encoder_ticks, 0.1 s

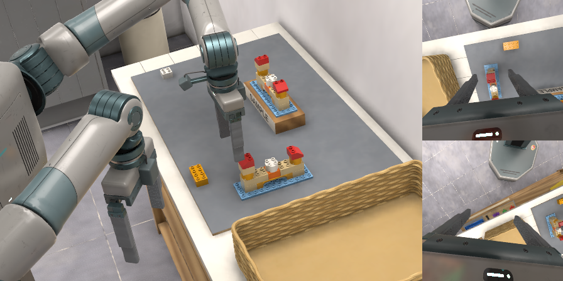R joints 114 39 -87 115 -65 98 -102, 494 -169 1039, 0 0 -100, 0 100 0, 128. L joints 113 49 -110 117 103 -81 98, 533 258 898, 0 -1 -100, -56 83 0, 90. Torso joints 577. Base. Camera 967 -985 1931, -29 74 -61, 96 27 -13
3346,2497,1057,3356,1304,3166,885,128,3339,2609,792,3376,3214,1126,3160,90,577,0,0,2048

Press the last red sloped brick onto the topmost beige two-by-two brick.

3346,2497,1057,3355,1304,3166,885,128,3380,2618,810,3449,3245,1103,3223,98,577,0,0,2048
